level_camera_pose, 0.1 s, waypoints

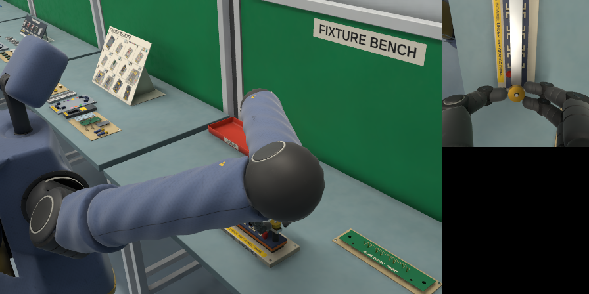R 99 833 1052, 0 100 0, 84 0 55, 26, tips 0 -25 158, 15 24 160, -15 24 160. Base. Camera 927, -3 49 87, 100 5 0
R525708513500600500584500555026t500500500i500500500m500500500 B500500500

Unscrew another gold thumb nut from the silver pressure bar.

R525708513500600500583500556017t500504500i500496500m500495500 B500501500
